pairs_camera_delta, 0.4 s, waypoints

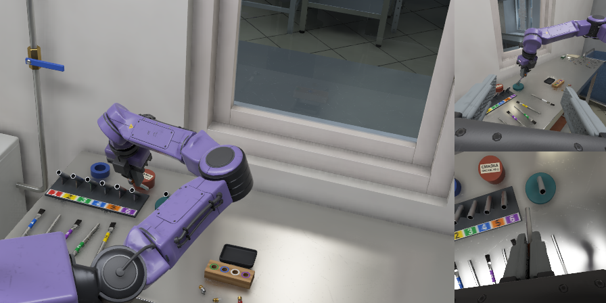R -222 65 1836, 8 61 79, 91 27 -30, 8. L -580 14 1543, 90 -13 42, 39 67 -63, 94. Camera 1243, 6 -83 -55

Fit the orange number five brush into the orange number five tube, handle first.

R: position x=-80 y=-8 z=+29 rotation rx=+0.0 ry=-5.2 rz=-3.2 grip=-8 | L: position x=-1 y=+0 z=+1 rotation rx=+0.0 ry=+0.0 rz=-0.1
